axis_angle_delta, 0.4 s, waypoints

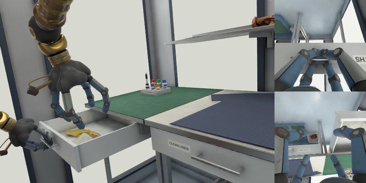R 430 -192 919, 31 8 -95, 66 70 28, 109, tips 0 -64 179, 65 0 179, 0 64 179, -64 0 179. L 379 191 719, 71 0 -71, -50 71 -50, 2, tips 0 12 178, 9 1 178, 1 -9 179, -8 1 179. Base. Camera 164 -813 1083, 61 77 -17, 77 -63 -11

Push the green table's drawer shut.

right position: 0.0 0.0 0.0; rotation: 0.90 -0.43 0.04 0.1; gripper: 10.9; thumb: 0.0 0.0 0.0; index: 0.0 0.0 0.0; middle: 0.0 0.0 0.0; ring: 0.0 0.0 0.0
left position: 2.9 -0.1 0.2; rotation: 0.45 -0.89 -0.03 0.1; gripper: 0.0; thumb: 0.0 -2.2 -1.5; index: -3.2 -0.1 -2.4; middle: -0.1 3.3 -2.5; ring: 3.4 -0.1 -2.5
base: 0.0 0.0 0.0
